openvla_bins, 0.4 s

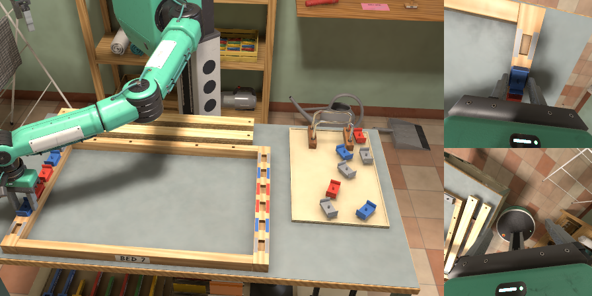R -667 -429 1561, 1 76 65, -60 -52 61, 110. L -548 158 1286, 0 76 65, -100 -5 7, 42. Base. Camera 1012, 0 -76 -65

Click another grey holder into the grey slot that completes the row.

128 128 128 128 128 128 255 171 107 111 126 124 125 97 128 128 128
